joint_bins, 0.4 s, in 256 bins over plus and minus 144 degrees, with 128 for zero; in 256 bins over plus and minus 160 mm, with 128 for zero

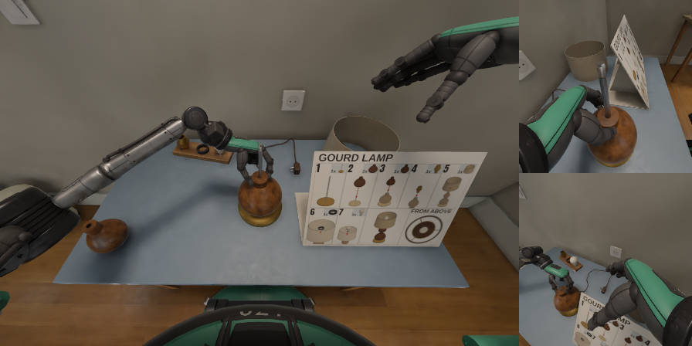R joints 88 92 -58 121 117 -62 32, 422 -241 414, -11 57 -82, 99 17 -1, 96, tips 15 -12 123, 21 106 124, 4 106 125, -13 107 122, -28 104 102. L joints 56 38 -56 100 93 -67 -4, 426 2 172, -44 -25 -86, -49 87 0, 37, tips 16 -21 124, 23 -74 125, 6 -73 125, -10 -43 56, -22 -42 51. Torso joints 242. Base. Head 0 45. Camera 135 0 567, 61 0 -79, 0 -100 0

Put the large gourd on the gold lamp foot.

128 128 128 128 128 128 128 255 128 128 128 128 128 128 128 128 128 128 128 128 128 128 128 127 128 128 128 128 128 127 61 125 148 137 129 116 132 128 118 132 128 128 128 128 128 128 128 128 128 128 128 128
